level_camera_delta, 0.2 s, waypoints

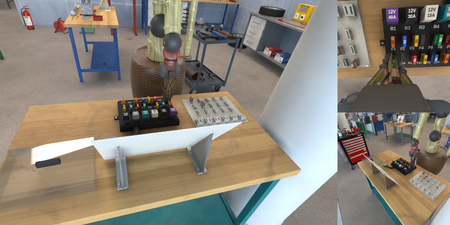R 38 533 821, 0 100 -1, -96 0 -26, 8. Camera 606, 5 61 79, 100 -9 0

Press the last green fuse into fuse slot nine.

R500500499500500499512
